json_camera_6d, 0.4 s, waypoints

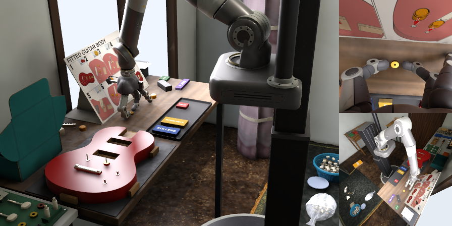R -163 1 1914, 3 90 44, 40 -42 82, 31, tips 0 -28 158, 30 124 157, 0 26 159, -30 124 157. Base. Camera 855, -3 -89 -45
{"arm": {"position": [-0.163, 0.001, 1.914], "rotation": [-0.916, -0.152, 0.370, 0.399, -0.417, 0.817], "gripper": 0.031, "thumb": [0.000, -0.028, 0.158], "index": [0.030, 0.124, 0.157], "middle": [0.000, 0.026, 0.159], "ring": [-0.030, 0.124, 0.157]}, "base": [0.000, 0.000, 0.000]}

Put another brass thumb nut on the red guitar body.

{"arm": {"position": [-0.163, 0.001, 1.914], "rotation": [-0.916, -0.152, 0.371, 0.399, -0.417, 0.816], "gripper": 0.019, "thumb": [0.000, -0.022, 0.158], "index": [0.030, 0.124, 0.157], "middle": [0.000, 0.020, 0.159], "ring": [-0.030, 0.123, 0.158]}, "base": [0.000, 0.000, 0.000]}
